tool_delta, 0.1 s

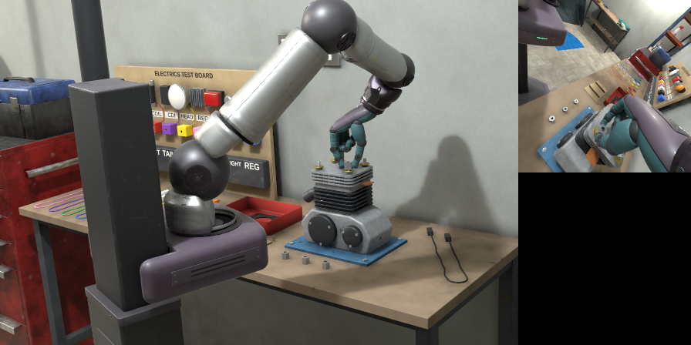R 172 429 1620, 0 100 0, -92 0 40, 7, tips 15 31 125, 16 61 126, 6 44 74, -10 40 66, -21 39 59. Base. Camera 1451, -2 26 97, 100 7 0

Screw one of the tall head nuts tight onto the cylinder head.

R499500501500500542493t501511496i502489496m500500498r500500498l500500498 B500500500
